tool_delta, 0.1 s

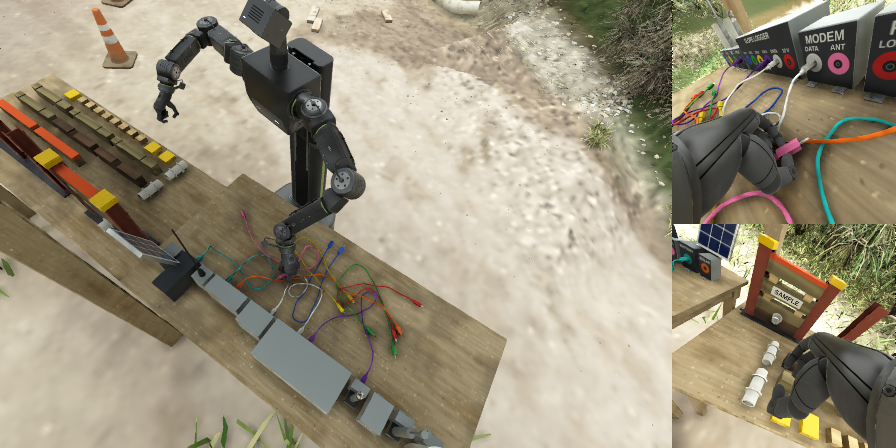R -628 1011 1110, 20 97 -16, -63 0 -77, 15, tips 14 20 91, 14 59 92, 6 37 62, -8 34 56, -18 33 50. L -99 1179 475, -28 94 -20, -56 1 83, 3, tips 15 -28 90, 15 -50 92, 5 -38 53, -9 -34 48, -18 -34 43. Base. Camera 1182, 8 85 52, 100 -9 0

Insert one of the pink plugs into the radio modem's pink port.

R500500500500500500499t500500500i500500499m500500500r500500499l500500500 L508500479500500500497t503476484i505523483m500500500r500500500l500499499 B500500500
